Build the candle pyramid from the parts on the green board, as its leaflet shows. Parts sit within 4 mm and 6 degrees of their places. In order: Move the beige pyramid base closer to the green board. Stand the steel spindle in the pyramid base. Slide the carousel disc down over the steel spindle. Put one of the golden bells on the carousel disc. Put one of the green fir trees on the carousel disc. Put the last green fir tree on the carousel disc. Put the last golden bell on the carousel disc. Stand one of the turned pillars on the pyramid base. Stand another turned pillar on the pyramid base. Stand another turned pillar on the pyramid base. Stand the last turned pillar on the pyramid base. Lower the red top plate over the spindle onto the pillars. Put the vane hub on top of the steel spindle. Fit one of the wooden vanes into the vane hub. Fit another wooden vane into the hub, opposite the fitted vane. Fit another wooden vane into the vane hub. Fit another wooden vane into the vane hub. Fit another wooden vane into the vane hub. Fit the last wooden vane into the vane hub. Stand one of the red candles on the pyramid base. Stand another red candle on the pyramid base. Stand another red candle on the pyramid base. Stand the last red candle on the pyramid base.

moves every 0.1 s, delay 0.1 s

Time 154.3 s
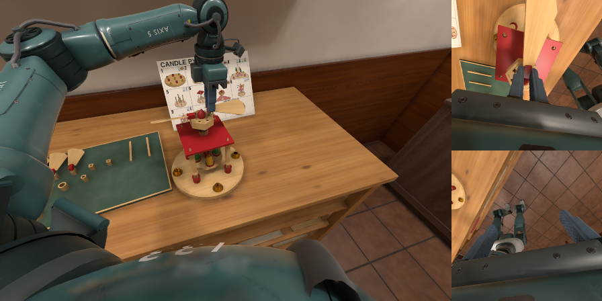C546 R598508287500600500592500462110e603478217 L488572365495600499538501408011e424529333 E523546

hold
hold
hold
hold
L500496500
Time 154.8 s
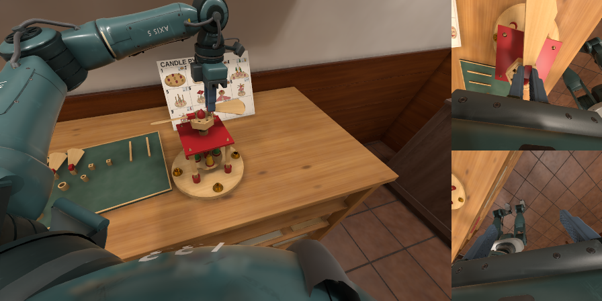C546 R598508287500600499592500462110e603478217 L488571365495600498538500408011e424529333 E523546

L500492500
hold
L500498500
hold
